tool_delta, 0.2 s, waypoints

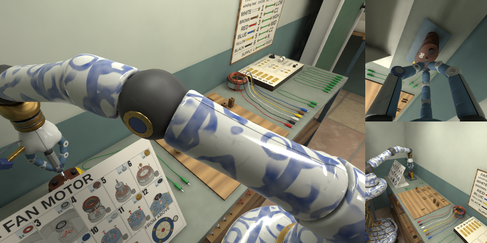R -340 459 347, -1 100 0, -69 0 72, 12, tips 0 -12 147, 12 7 147, -14 8 147. Base. Camera 632, 0 65 76, 100 0 0

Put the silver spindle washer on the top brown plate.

R500500504500500500488t500506497i490495495m510495495 B500501500
